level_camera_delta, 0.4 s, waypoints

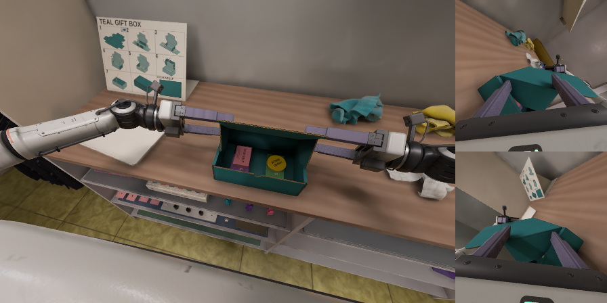R 214 322 296, -88 19 43, 36 87 34, 99. L -6 322 346, 98 19 3, 18 -87 -45, 100. Base. Head 11 52. Camera 462, 0 78 62, 100 0 0

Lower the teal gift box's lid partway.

R504503500498501498501 L494497501499500502501 B500500500 E501499
